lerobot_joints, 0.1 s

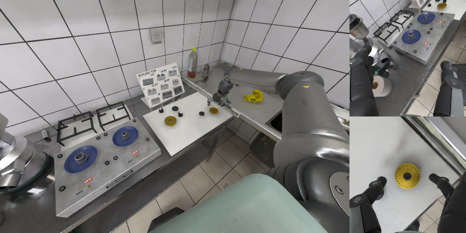R joints 99 60 -119 68 -56 -3 -139, 633 -596 907, 31 -21 -93, -52 -85 2, 83, tips 0 -51 145, 23 102 129, 0 49 146, -23 103 129. L joints 104 143 -75 129 -64 45 134, 279 477 1160, 73 -46 -51, -65 -70 -30, 126, tips 0 76 145, 23 -74 147, 0 -74 147, -23 -74 147. Torso joints 745. Base. Head -24 45. Camera 127 -33 1474, 65 -28 -71, -40 -92 0
{"right_j1.pos": 99.2, "right_j2.pos": 60.5, "right_j3.pos": -119.1, "right_j4.pos": 67.9, "right_j5.pos": -55.9, "right_j6.pos": -3.1, "right_j7.pos": -139.3, "right_grip.pos": 66, "right_thumb_x.pos": 0.0, "right_thumb_y.pos": -51.3, "right_thumb_z.pos": 144.9, "right_index_x.pos": 23.0, "right_index_y.pos": 102.4, "right_index_z.pos": 129.4, "right_middle_x.pos": 0.0, "right_middle_y.pos": 49.3, "right_middle_z.pos": 146.4, "right_ring_x.pos": -23.0, "right_ring_y.pos": 102.5, "right_ring_z.pos": 129.3, "left_j1.pos": 104.1, "left_j2.pos": 143.2, "left_j3.pos": -74.9, "left_j4.pos": 128.7, "left_j5.pos": -64.3, "left_j6.pos": 44.5, "left_j7.pos": 134.1, "left_grip.pos": 100, "left_thumb_x.pos": 0.0, "left_thumb_y.pos": 75.7, "left_thumb_z.pos": 144.9, "left_index_x.pos": 23.0, "left_index_y.pos": -74.1, "left_index_z.pos": 146.5, "left_middle_x.pos": 0.0, "left_middle_y.pos": -74.1, "left_middle_z.pos": 146.5, "left_ring_x.pos": -23.0, "left_ring_y.pos": -74.1, "left_ring_z.pos": 146.5, "t1.pos": 744.8, "forward.pos": 0.0, "left.pos": 0.0, "turn_left.pos": 0.0, "pan.pos": -23.7, "tilt.pos": 45.1}

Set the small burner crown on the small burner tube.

{"right_j1.pos": 98.4, "right_j2.pos": 60.3, "right_j3.pos": -119.2, "right_j4.pos": 67.7, "right_j5.pos": -55.1, "right_j6.pos": -3.1, "right_j7.pos": -139.2, "right_grip.pos": 66, "right_thumb_x.pos": 0.0, "right_thumb_y.pos": -51.7, "right_thumb_z.pos": 144.8, "right_index_x.pos": 23.0, "right_index_y.pos": 101.9, "right_index_z.pos": 130.3, "right_middle_x.pos": 0.0, "right_middle_y.pos": 49.3, "right_middle_z.pos": 146.3, "right_ring_x.pos": -23.0, "right_ring_y.pos": 102.6, "right_ring_z.pos": 129.6, "left_j1.pos": 104.2, "left_j2.pos": 143.2, "left_j3.pos": -74.9, "left_j4.pos": 128.7, "left_j5.pos": -64.3, "left_j6.pos": 44.5, "left_j7.pos": 134.2, "left_grip.pos": 100, "left_thumb_x.pos": 0.0, "left_thumb_y.pos": 75.8, "left_thumb_z.pos": 144.9, "left_index_x.pos": 23.0, "left_index_y.pos": -74.1, "left_index_z.pos": 146.5, "left_middle_x.pos": 0.0, "left_middle_y.pos": -74.1, "left_middle_z.pos": 146.5, "left_ring_x.pos": -23.0, "left_ring_y.pos": -74.1, "left_ring_z.pos": 146.5, "t1.pos": 744.8, "forward.pos": -0.1, "left.pos": 0.2, "turn_left.pos": 0.0, "pan.pos": -23.6, "tilt.pos": 45.1}
